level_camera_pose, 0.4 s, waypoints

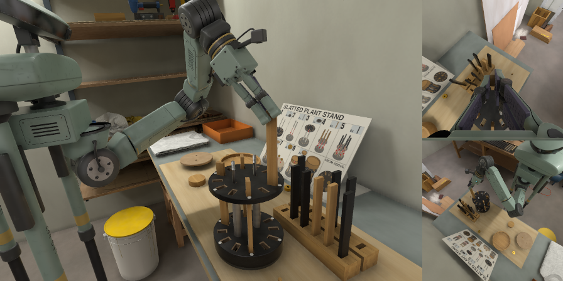R 109 104 477, 50 81 -31, -53 1 -85, 8. Base. Camera 1272, -3 31 95, 100 9 0
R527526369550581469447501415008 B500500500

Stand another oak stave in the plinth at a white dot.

R527542369550581469447501415000
